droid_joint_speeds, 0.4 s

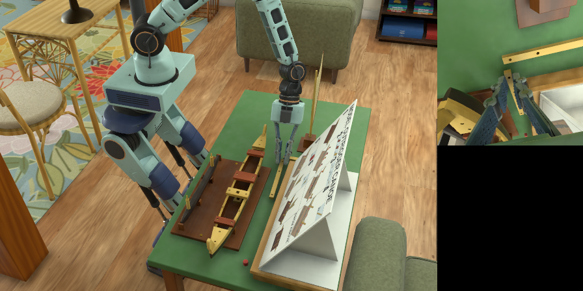R joints -16 48 -12 111 -32 28 -56, 484 -62 33, 2 -40 -92, 100 6 0, 13. Torso joints 336. Base. Camera 720 -1133 1001, -30 71 -64, 94 35 -6

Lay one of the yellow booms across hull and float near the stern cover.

[0.03, -0.43, 0.09, 0.06, 0.14, 0.41, -0.09, 1.00, 0.000, 0.000, 0.000, 0.000]
